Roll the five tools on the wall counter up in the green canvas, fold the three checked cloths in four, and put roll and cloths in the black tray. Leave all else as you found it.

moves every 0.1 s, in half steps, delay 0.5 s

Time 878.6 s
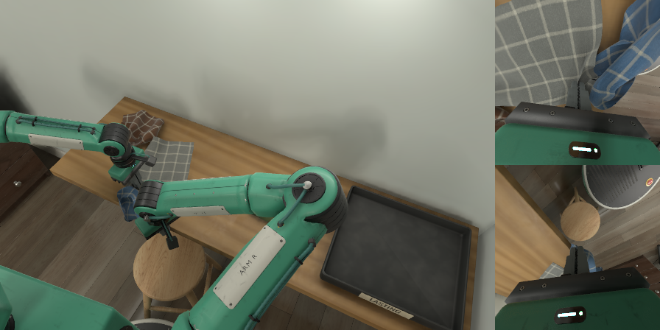C554 R441720358491599511425500434003e529631330 L412730403505600497456500410002e319654396

R534504549498478494500e501510504 L513484519490500491500
R529504547499484496500e494508508 L515492518491500493500
R526506544499488496500 L514496521491500493500
R525506542499492496500 L515498524492498494500e519510506
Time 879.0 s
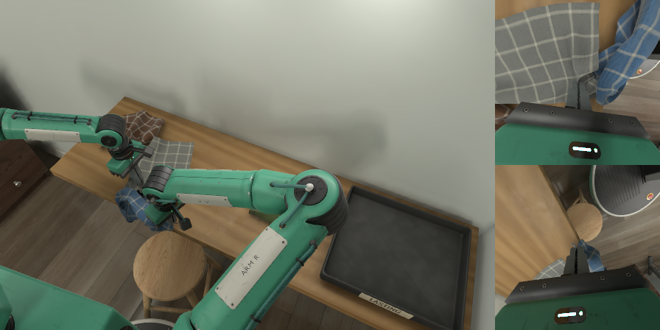C554 R445720367492599507436500423003e531633329 L414725405511599491457497410002e317654396

R525506542499492496500 L518498528490498495500e524506507
R525506540499492496500 L520498527489498493500
R525506540499494496500 L521498531491498493500
R522506539499494496500 L520500533492498494500
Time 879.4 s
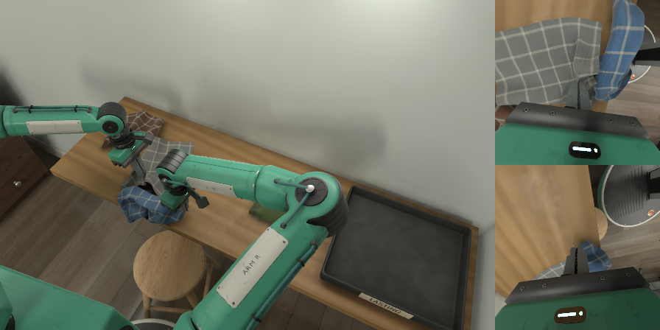C554 R452721377494600503449500414003e531636330 L416722409517597483457492410002e317656396

R518506534499494496500 L519498531492500494500
R517506530501494496500 L520498527494500494500
R512504521501496497500 L515498520496500495500
R507502514499496498500 L511498513497500497500
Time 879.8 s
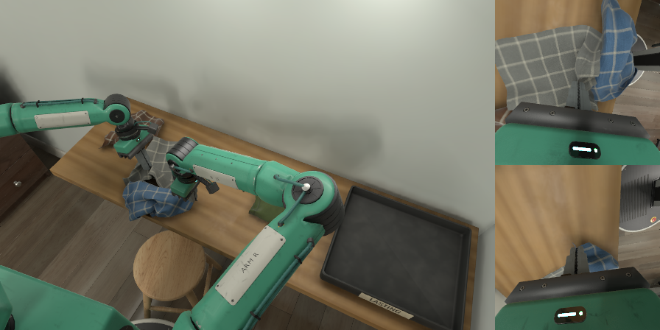C554 R458723388497600501455500411003e529639333 L421722416522594475457487411002e322659397

R504500505 L505498507
hold
hold
hold
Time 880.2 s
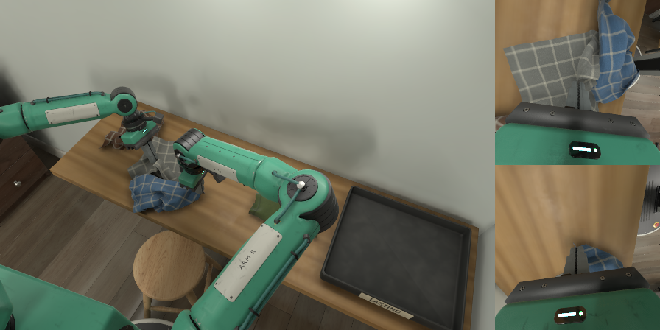C554 R462725395499600500458500409003e528640334 L424722422526592471457484411002e326661398

hold
R501504497496500501500
R501512497491500503500
R503516497486500507500
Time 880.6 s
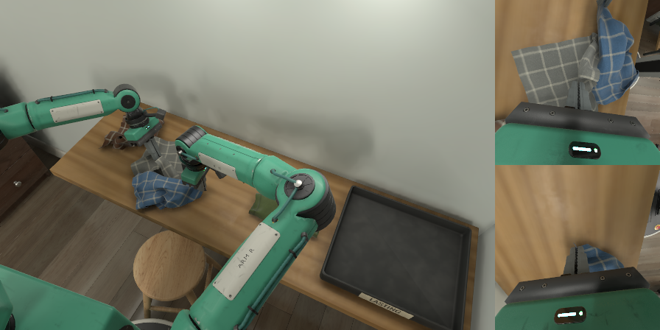C554 R463725397500600500460500409003e527641335 L426722424527591469457483411002e328662398

R503514497482500509512
R502508499487500507500
R500502500494500502514
R500498500498500501500
hold
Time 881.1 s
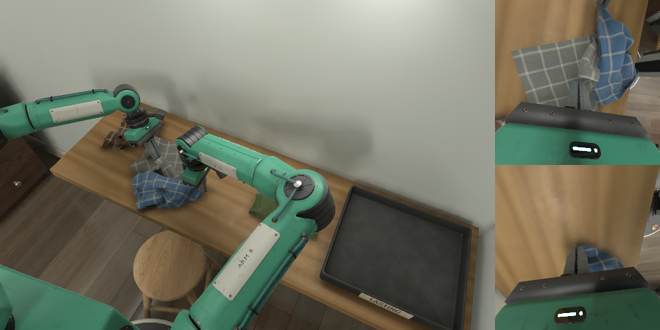C554 R463726397499600497459497409003e527642336 L426722424527591469457483411002e328662398

hold
hold
R501490497502498499500
R501482497504498499500
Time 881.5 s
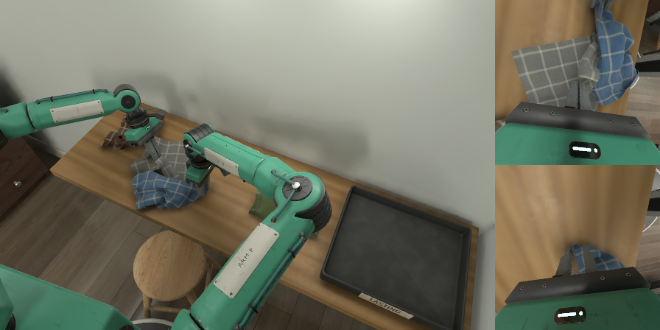C554 R463729397495599488460486410022e526646337 L426722424527591469457483411002e328662398

R501472497506498498500
R501466497508496497500
R501464497508494497500e500474494
R497468497508492497508
R475470496508486497500
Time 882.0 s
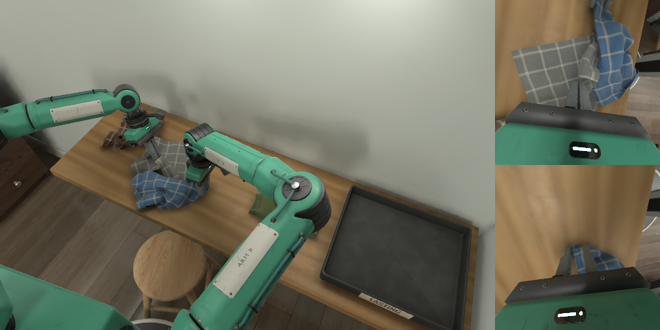C554 R464728397495599487460486409022e526646337 L426722424527591469457483411002e328662398

R451470492508480497507
R427472492506476498500
R414476490506476498505
R416484491506478498500
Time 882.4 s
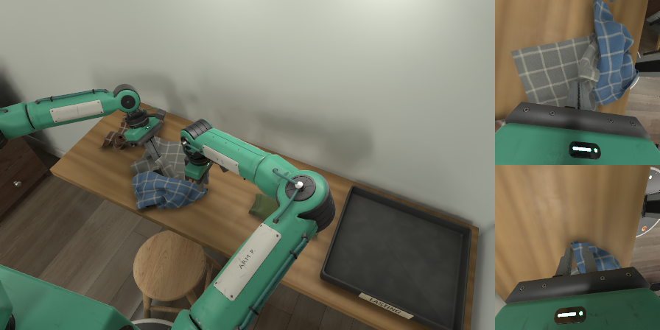C554 R464722397497600492463491408022e527641335 L426722424527591469457483411002e328662398

R425492492506478498500
R436498493503480501500
R442502493501482502500e460502525
R447506493500484500500
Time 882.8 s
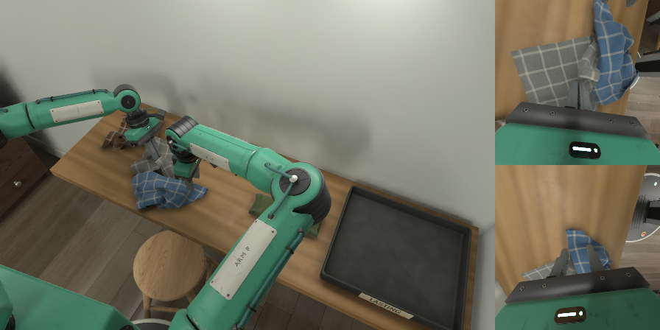C554 R455716396499600497475497403038e523637337 L426722424527591469457483411002e328662398

R447508495500484500500
R454512497500486500500
R463514496500488500500
R473512497501490502500
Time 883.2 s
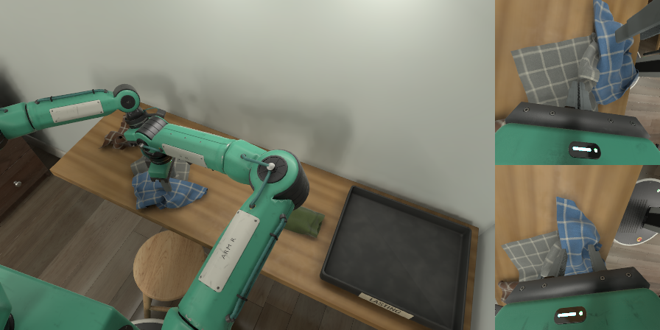C554 R437714394500600500492500400043e512636345 L426722424527591469457483411002e328662398

R484508497501494502500
R493504498
hold
hold
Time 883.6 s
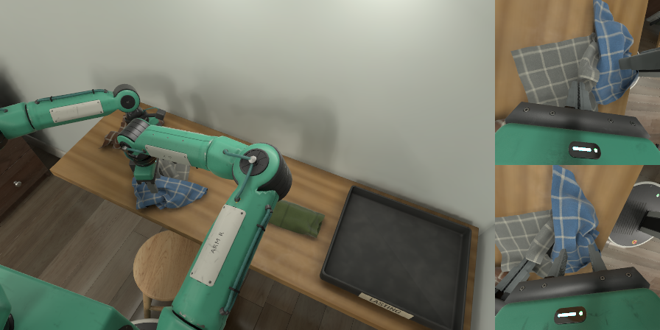C554 R427717394501600500503500400043e504637349 L426722424527591469457483411002e328662398

hold
hold
hold
hold
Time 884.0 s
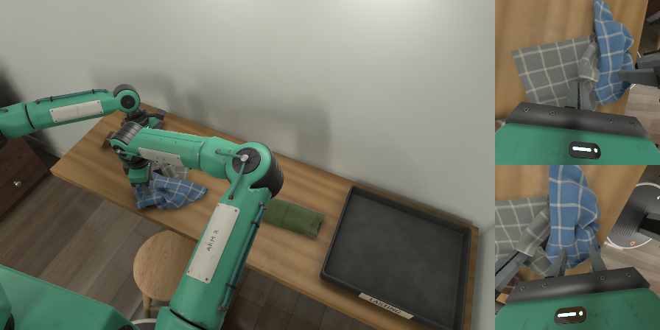C554 R424719394500600500507500400043e503639350 L426722424527591469457483411002e328662398

R503498497
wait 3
R499504498
R497512499500502500500
R494524500500504500500
R494530502502504499500
